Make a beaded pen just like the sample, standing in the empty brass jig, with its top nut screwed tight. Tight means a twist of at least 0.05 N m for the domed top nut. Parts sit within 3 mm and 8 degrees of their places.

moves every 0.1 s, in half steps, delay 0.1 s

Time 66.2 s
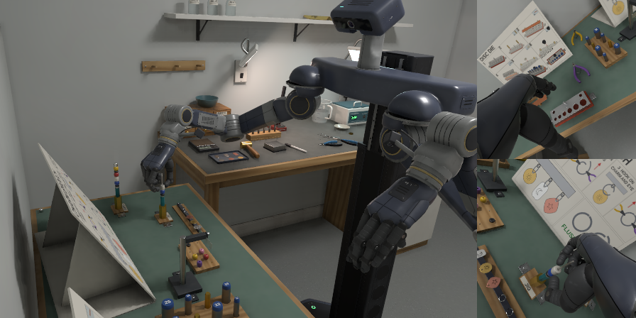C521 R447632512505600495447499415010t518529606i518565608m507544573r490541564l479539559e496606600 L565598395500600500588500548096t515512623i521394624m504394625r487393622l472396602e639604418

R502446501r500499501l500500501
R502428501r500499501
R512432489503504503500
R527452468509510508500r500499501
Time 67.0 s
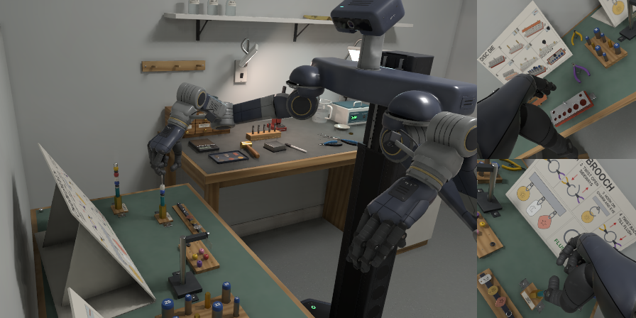C521 R455615501500600500438500422010t518529606i518565608m506543574r490540566l478539560e488594592 L565598395500600500588500548096t515512623i521394624m504394625r487393622l472396602e639604418

R554542431500516500500e491514440
R552548434500518500500e495520438
R550550435500518500500e498518435
R550552435500518500500e502518430
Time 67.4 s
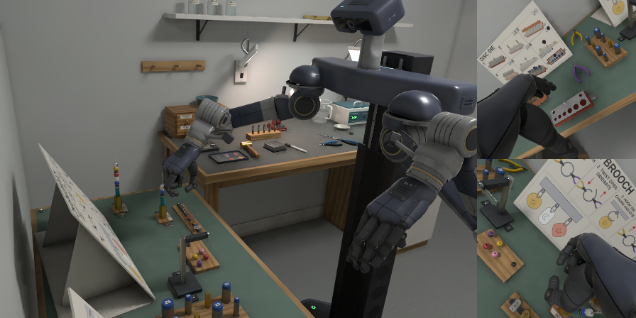C521 R467624485500600501428501430010t518529606i518565608m506543574r490540566l478539560e486596579 L565598395500600500588500548096t515512623i521394624m504394625r487393622l472396602e639604418

R551556438500518500500e507522430
R548556438499518502500e513522430
R544550446497514500500e515518436
R535540459498510499500
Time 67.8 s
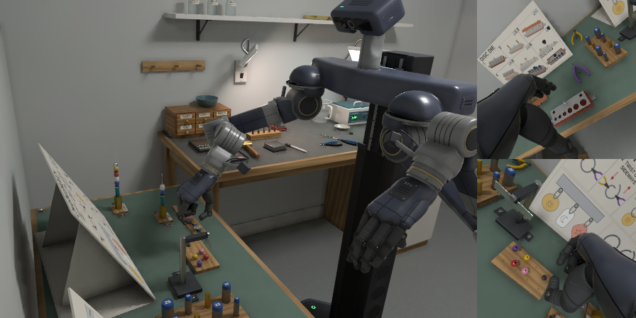C521 R478636471500600501419501441010t518529606i518565608m506543574r490540566l478539560e487601563 L565598395500600500588500548096t515512623i521394624m504394625r487393622l472396602e639604418

R521524476500506500500
R509508492
hold
hold
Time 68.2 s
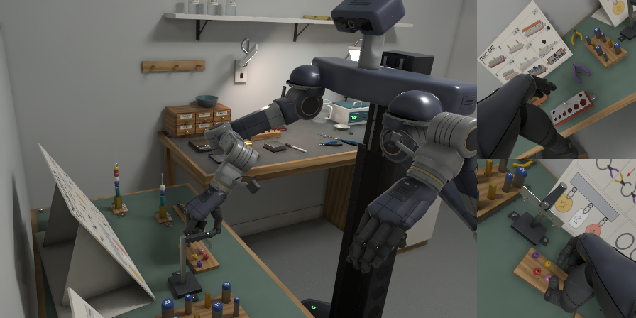C521 R483642464501600501416501445010t518529606i518565608m506543574r490540566l478539560e490603555 L565598395500600500588500548096t515512623i521394624m504394625r487393622l472396602e639604418

hold
hold
hold
R499498504
hold
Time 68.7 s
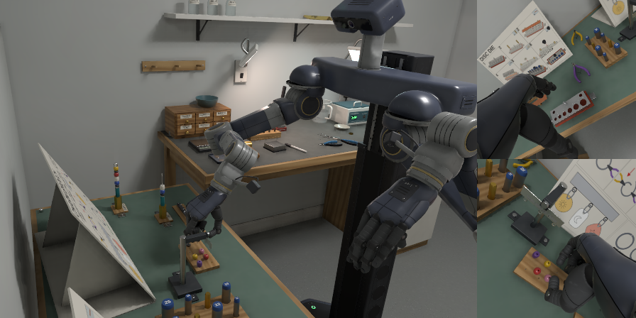C521 R483642464501600500416501445010t518529606i518565608m506543574r490540566l478539560e490603556 L565598395500600500588500548096t515512623i521394624m504394625r487393622l472396602e639604418

R500498503
hold
hold
R504512495499502502500
R506528490
